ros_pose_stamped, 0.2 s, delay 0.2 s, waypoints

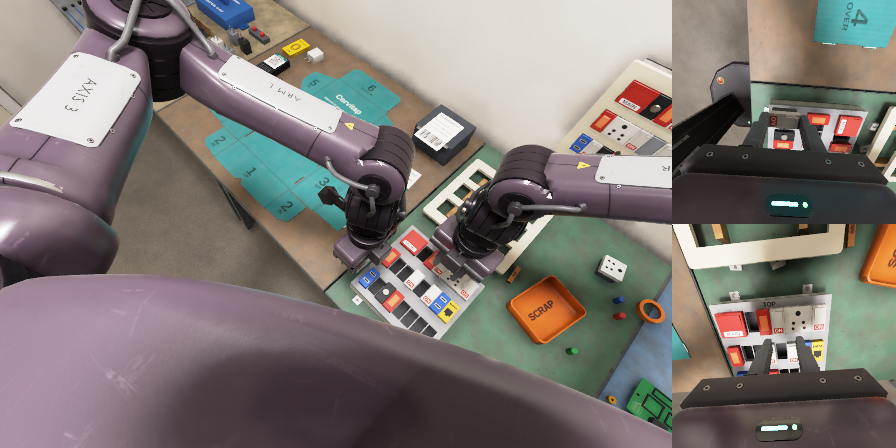R 391 -129 100, -2 2 -100, -49 -87 -1, 33. L 350 39 118, 0 0 -100, 87 -50 0, 44. Base. Camera 118 18 713, 44 14 -89, 30 -95 0
right_pose: {position: {x: 0.3907, y: -0.1286, z: 0.1005}, orientation: {x: -0.967, y: 0.253, z: 0.013, w: 0.007}}
right_gripper: {position: 0.0330}
left_pose: {position: {x: 0.3497, y: 0.0392, z: 0.1184}, orientation: {x: -0.866, y: -0.501, z: 0.000, w: 0.003}}
left_gripper: {position: 0.0436}
base: {forward: 0.0000, left: 0.0000, turn_left: 0.000}

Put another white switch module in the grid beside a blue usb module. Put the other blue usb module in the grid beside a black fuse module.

right_pose: {position: {x: 0.4047, y: -0.1752, z: 0.0892}, orientation: {x: -0.967, y: 0.253, z: 0.001, w: 0.003}}
left_pose: {position: {x: 0.3320, y: -0.0078, z: 0.0947}, orientation: {x: -0.866, y: -0.501, z: 0.001, w: 0.001}}
left_gripper: {position: 0.0341}
base: {forward: -0.0001, left: 0.0007, turn_left: 0.001}
